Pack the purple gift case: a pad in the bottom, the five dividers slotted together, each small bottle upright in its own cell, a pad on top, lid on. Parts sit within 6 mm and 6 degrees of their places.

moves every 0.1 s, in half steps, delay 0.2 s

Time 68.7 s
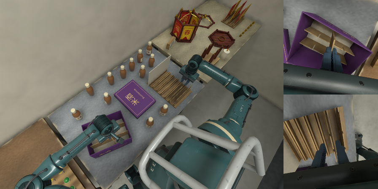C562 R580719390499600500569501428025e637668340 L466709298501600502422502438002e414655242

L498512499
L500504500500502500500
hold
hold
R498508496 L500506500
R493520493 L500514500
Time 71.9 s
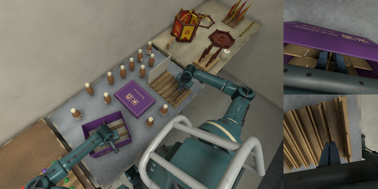C562 R577735386499600501569502428002e636672340 L463736296501600502409501459016e414668240

R492454494495502504500 L500448500
R482442490489506505500e495486507 L500424500
R465448481482510509500 L500408500
R449462472474514513500 L500406500501500498524
R442470467470516516500 L504422508510502492500
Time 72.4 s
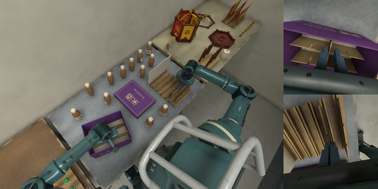C562 R574725385495600496567500425002e636670340 L463722296501600502409502460016e414663239

R441470466470516516500 L509444516517506485500e494480469
R441468466470516516500 L512464518523510482500
R440468468471516517500 L512478521525512478500
R440468468470516518500 L512484521526510477500
R441468469470516518500 L512484521528510478500
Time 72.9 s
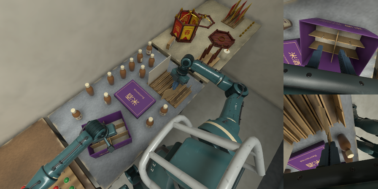C562 R557715375477592469555486418002e628672346 L466705300515597517408520467040e412657231

R441468469470516516500 L515484520526512479500
R441466469470516516500e482506509 L515484520526512479500
R441466469470516518500e485506507 L512482521528510478500
R442466472470516518500e487510505 L514480519528510478500
R442466472471516517500 L514480519528510478500
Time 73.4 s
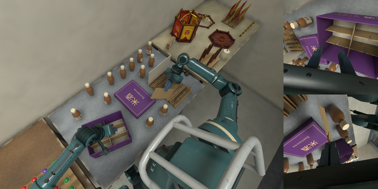C562 R541706367457575450546471416002e623675348 L469700305536585538412544485040e411661220

R442464472471516517500 L514480519526512477500
R441464469470516516500 L512480518528512478500
R442464472469516517500 L512480518528510478500
R443464473470516518500 L512478518528510478500
R442464475471516517500 L512480518526510479500
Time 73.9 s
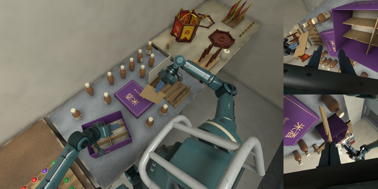C562 R526697360441555441540456420002e620678349 L472695310554567551421561505040e412664214

R442464475471516517500 L511478515526510479500
R442464475470516518500e488516499 L511478515526512477500
R444464476470516518500 L511478515526512477500
R444462476470516516500 L513478516528512478500
R444462476470516516500 L511478515528510478500
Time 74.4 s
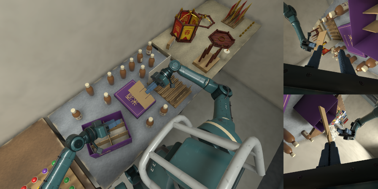C562 R511687353425527439538442428002e617683349 L475689314571540558436571529040e413670211

R445464477471516517500 L510478514526510479500
R456472482476514513500e480538491 L510478514526510479500
R471480489484510509500e485532490 L511478512526510479500
R486490495492504504500 L508482510521508483500e516552516
L505488506515506489500e515546513
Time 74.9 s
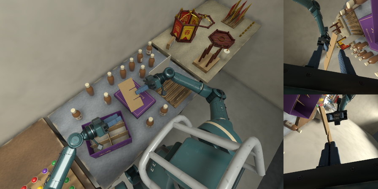C562 R497678347416502446537430439002e612691348 L477683318582511557454572552040e415681213

L502494504509504494500
hold
hold
hold
L506506512500500500486e506514512
L513512524e512528525
